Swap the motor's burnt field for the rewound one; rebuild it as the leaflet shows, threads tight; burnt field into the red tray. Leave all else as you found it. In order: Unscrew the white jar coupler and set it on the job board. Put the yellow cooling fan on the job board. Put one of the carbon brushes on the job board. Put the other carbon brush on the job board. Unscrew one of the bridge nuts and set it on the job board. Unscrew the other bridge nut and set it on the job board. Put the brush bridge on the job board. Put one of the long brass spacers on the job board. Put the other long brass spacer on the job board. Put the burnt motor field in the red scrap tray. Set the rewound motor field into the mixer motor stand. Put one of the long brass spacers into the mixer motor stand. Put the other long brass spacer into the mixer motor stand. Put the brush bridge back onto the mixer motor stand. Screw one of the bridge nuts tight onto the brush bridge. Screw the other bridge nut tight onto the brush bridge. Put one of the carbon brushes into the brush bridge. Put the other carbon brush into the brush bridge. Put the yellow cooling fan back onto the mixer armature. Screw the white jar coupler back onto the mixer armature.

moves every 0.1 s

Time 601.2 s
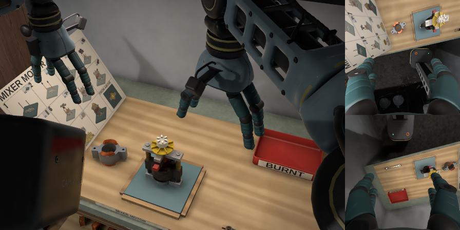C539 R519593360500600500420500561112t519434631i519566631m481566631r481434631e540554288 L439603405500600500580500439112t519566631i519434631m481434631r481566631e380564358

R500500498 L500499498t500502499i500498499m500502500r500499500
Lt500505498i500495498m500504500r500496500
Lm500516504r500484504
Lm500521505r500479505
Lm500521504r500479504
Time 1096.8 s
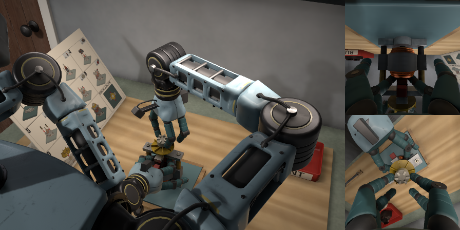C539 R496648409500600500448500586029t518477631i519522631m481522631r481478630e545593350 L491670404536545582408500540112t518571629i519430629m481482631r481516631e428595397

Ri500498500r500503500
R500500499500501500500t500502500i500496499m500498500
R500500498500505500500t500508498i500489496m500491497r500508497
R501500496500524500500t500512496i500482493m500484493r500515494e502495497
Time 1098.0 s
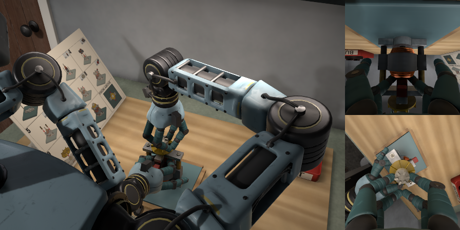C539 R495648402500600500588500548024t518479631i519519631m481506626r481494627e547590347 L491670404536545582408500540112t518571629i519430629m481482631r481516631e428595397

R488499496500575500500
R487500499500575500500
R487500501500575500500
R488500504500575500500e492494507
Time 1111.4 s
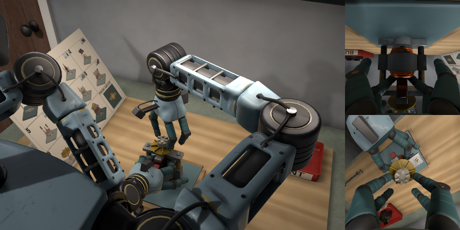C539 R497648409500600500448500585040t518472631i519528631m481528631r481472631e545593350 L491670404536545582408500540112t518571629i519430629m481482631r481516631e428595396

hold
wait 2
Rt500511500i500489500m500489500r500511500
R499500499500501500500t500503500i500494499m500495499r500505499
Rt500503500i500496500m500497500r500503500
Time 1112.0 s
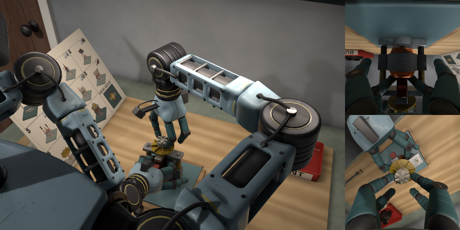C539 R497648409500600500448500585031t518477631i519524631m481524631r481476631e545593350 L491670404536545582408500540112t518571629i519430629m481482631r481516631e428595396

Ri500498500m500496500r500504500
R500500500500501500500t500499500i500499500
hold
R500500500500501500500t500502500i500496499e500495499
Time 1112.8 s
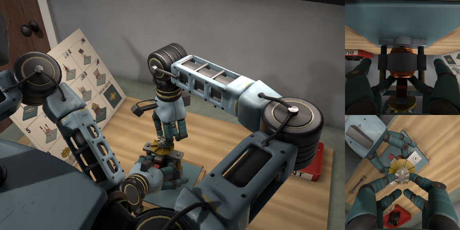C539 R497648408500600500470500595024t518479630i519520631m481507626r481493626e545592349 L491670404536545582408500540112t518571629i519430629m481482631r481516631e429595396

R499500488500570500500m500494498r500506498
R497499488500573500500
R494500489500575500500
R492500491500575500500
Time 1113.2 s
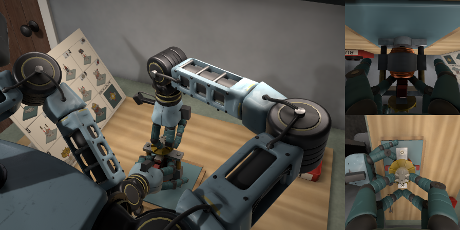C539 R497648405500600500540500592024t518479630i519519630m481506627r481494627e547591347 L491670404536545582408500540112t518571629i519430629m481483631r481517631e428595397

R490500492500575500500
R489500495500575500500e497493502
R488500497500575500500
R488499500500575500500
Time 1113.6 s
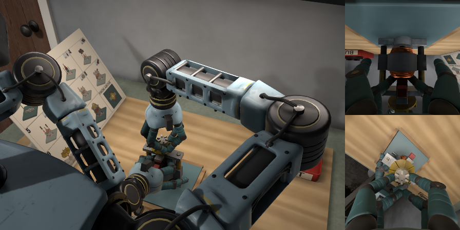C539 R493648402500600500598500518024t518479630i519519630m481506627r481494627e546589348 L491670404536545582408500540112t518571629i519430629m481483631r481517631e428595397

R488500502500575500500
R489500505500576500500
R490500508500576500500e491494508
R492500510500575500500e490492508
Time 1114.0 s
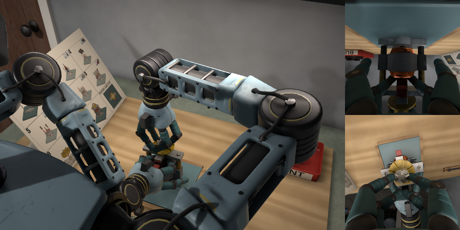C539 R490648402500600500583500444024t518479630i519519630m481506627r481494627e544588350 L491670404536545582408500540112t518571629i519430629m481482631r481516631e428595397

R494500511500575500500
R496500512500575500500
R499500513500575500500
R502500513500575499500
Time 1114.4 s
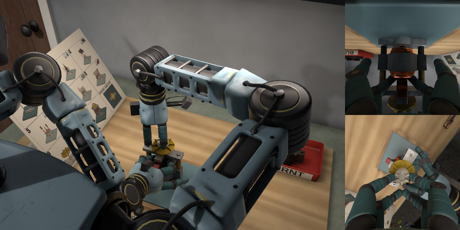C539 R487648406499600500500500400024t518479630i519519631m481506627r481494627e541586352 L491670404536545582408500540112t518571629i519430629m481482631r481516631e428595396

R505500512500575499500
R507500510500575499500e496493501
R509500509500575500500e498492499
R511500507500576500500
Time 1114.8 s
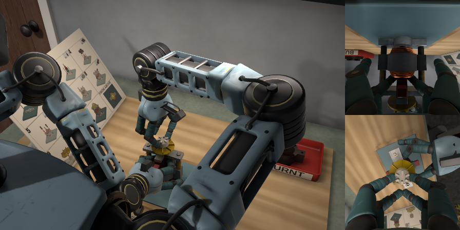C539 R489648410500600500424500436024t518480630i519520631m481506627r481494627e539584353 L491670404536545582408500540112t518571629i519430629m481482631r481516631e428595396

R512500504500576500500
R513500501500575499500
R512500499500571499500
R509500498500551500500
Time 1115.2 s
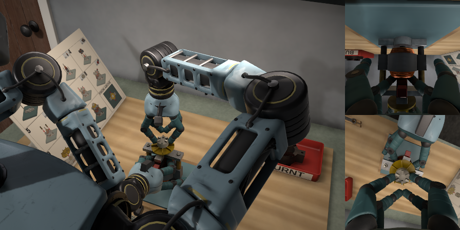C539 R493648411500600500401500517024t518480630i519520631m481506627r481494627e540581352 L491670404536545582408500540112t518571629i519430629m481482631r481516631e428595396

hold
R502500499500510500500
hold
hold
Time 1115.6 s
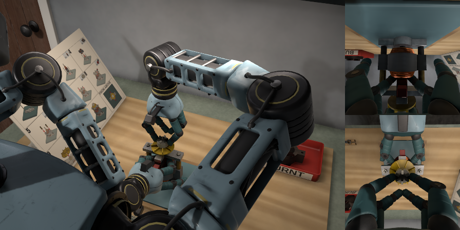C539 R494648411500600500408500540024t518480630i519520631m481506627r481494627e540581351 L491670404536545582408500540112t518571629i519430629m481482631r481516631e428595396

hold
Rt500506499i499489497m500497499r500503499
R499500500500496500500t500499500i500499500m500501500r500501500
R496500500500477500500t500498500i500502500m500502500r500498500
R493500501500456500500t500496500i500504500m500504500r500496500
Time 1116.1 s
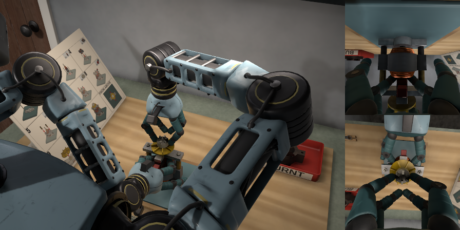C539 R494648411500600500404500527028t518478630i519523631m481508627r481492627e540581351 L491670404536545582408500540112t518571629i519430629m481482631r481516631e428595396

R490500500500440500500t500492500i500507500m500513502r500486502
R489500499500433500500i500507499m500516503r500484503
R489500497501431500500t500497500i500504499m500515503r500485503e497504504
R489500495501431500500m500510502r500490502
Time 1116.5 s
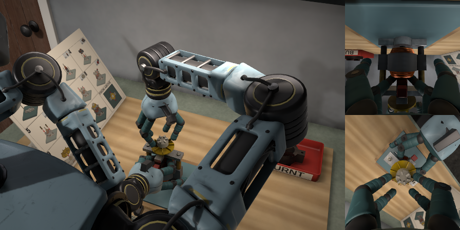C539 R491648411500600500408500461041t518471631i519529631m481521630r481479630e539583353 L491670404536545582408500540112t518571629i519430629m481482631r481516631e428595396

R491500493500431500500i500499500m500506501r500494501
R492500491500430500500
R495500490500430500500m500502501r500498501
R497500489500430500500
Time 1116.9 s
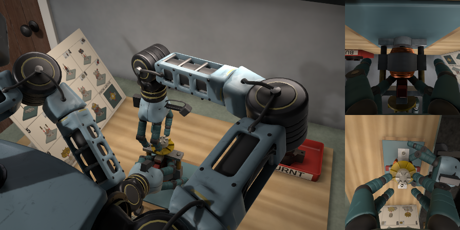C539 R488648408500600500464500407040t518472631i519528631m481527631r481473631e540585353 L491670404536545582408500540112t518571629i519430629m481482631r481516631e428595396

R499500488500430500500
R501500489500430500500e506502495
R503500490500431500500
R505500490500431500500
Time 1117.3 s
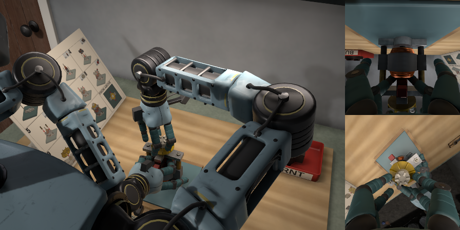C539 R489649404500600500552500415040t518472631i519528631m481528631r481472631e542586351 L491670404536545582408500540112t518571629i519430629m481482631r481516631e428595396

R507500492500430500500
R508500493500434500500
R506500496500453500500
R503500498500474500500
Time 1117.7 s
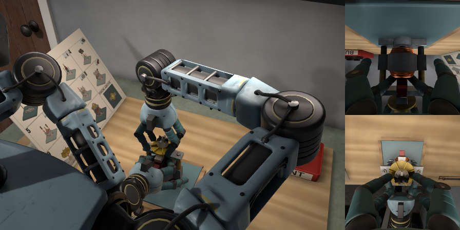C539 R491649402500600500593500463040t518472631i519528631m481528631r481472631e545588349 L491670404536545582408500540112t518571629i519430629m481482631r481516631e428595396

hold
hold
hold
hold
R499499500500501500500t500511501i500489501m500488500r500512500
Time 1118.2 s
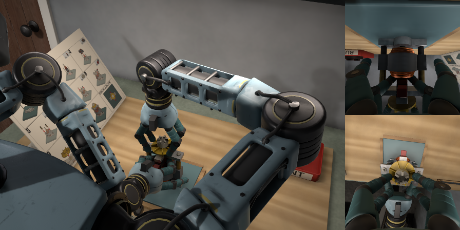C539 R491649402500600500596500471040t518472631i519528631m481528631r481472631e545589349 L491670404536545582408500540112t518571629i519430629m481482631r481516631e428595396

R498498500500502500500
Rt500503500i500498500m500497499r500503499
Rt500508496i500486494m500486494r500514494
R499500500500501500500t500520490i500468483m500471484r500529484
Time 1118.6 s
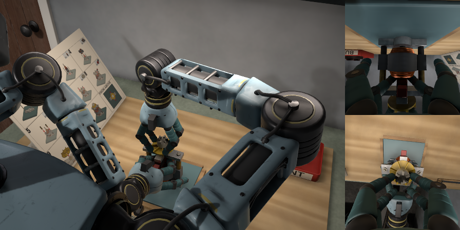C539 R491648402500600500595500470027t518479631i519521631m481518630r481482630e545589349 L491670404536545582408500540112t518571629i519430629m481482631r481516631e428595396

Rt500530484i500457472m500460473r500540473
Rt501529484i500457470m500469477r500531477
R499499500500505499500t501531483i500454468m500471478r500529478
R496499501500523499500
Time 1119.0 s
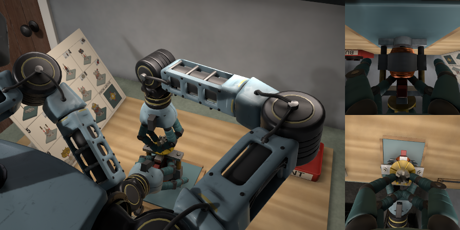C539 R491648402500600500595500468023t519481629i519520630m481505625r481495625e545589349 L491670404536545582408500540112t518571629i519430629m481482631r481516631e428595396

R493499503500543500500
R492499506501559500500e492492506
R492499508501567500500
R494499510501570500500
